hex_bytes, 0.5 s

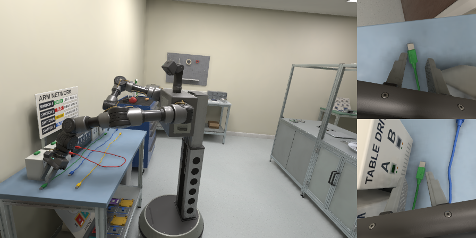R -570 568 1526, -32 82 48, 92 14 38, 32. L -597 583 813, -37 86 -35, -88 -21 42, 32. Base. Camera 1476, 2 27 96, 100 -9 0

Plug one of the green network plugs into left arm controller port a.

800800800800800800B4C7CA7CE8FC7E97537E5B4D800800800
